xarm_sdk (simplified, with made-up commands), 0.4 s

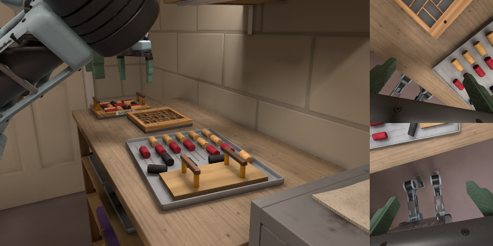R 342 -128 289, 0 0 -100, 0 -100 0, 110. L 522 226 208, 0 0 -100, 53 -85 0, 110. Base. Camera 254 -790 369, 38 87 -30, 91 -41 -2
right.set_servo_cartesian([342.3, -128.3, 289.2, 180.0, 0.0, 0.0])
right.set_gripper_position(850)
left.set_servo_cartesian([521.5, 225.8, 207.8, -180.0, 0.2, 31.7])
left.set_gripper_position(850)
base.move(0.0, 0.0, 0.0)

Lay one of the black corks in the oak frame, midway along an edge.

right.set_servo_cartesian([342.4, -128.1, 289.1, 180.0, 0.0, 0.0])
left.set_servo_cartesian([530.6, 197.0, 189.1, -179.9, 0.2, 49.1])
